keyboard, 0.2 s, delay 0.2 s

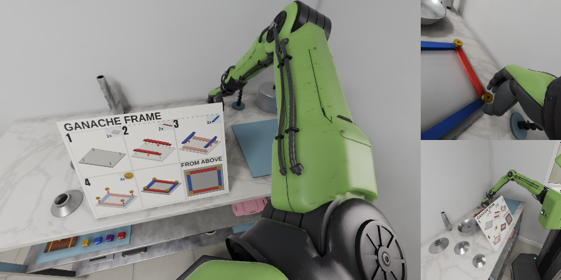R 32 492 639, 7 100 0, -61 4 79, 37, tips 15 21 124, 23 73 126, 7 73 125, -10 40 66. Base. Head -38 48. Camera 538, 0 74 67, 100 0 0

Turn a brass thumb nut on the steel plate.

> f2 x1
